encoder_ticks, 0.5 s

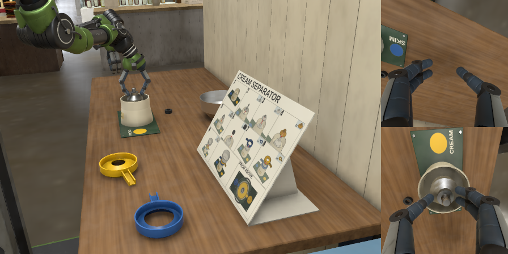R joints -53 20 66 -32 -70 -116, 438 175 132, -8 -2 -100, -99 8 8, 41, tips 0 -29 145, 12 28 146, -12 29 147. L joints 30 -1 99 -38 -84 -109, 393 479 162, 0 0 -100, -19 98 0, 46, tips 0 32 145, 12 -31 147, -12 -31 147. Torso joints 814. Base. Camera 245 -1206 545, 27 88 -39, 95 -31 -4
1444,2279,2804,1683,1251,723,41,0,-29,145,12,28,146,-12,29,147,2389,2034,3170,1619,1098,805,46,0,32,145,12,-31,147,-12,-31,147,814,0,0,2048

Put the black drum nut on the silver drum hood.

1454,2246,2944,1700,1163,662,62,0,-42,145,12,41,146,-12,42,147,2375,2036,3164,1617,1095,813,45,0,32,145,12,-31,147,-12,-31,147,814,0,0,2048
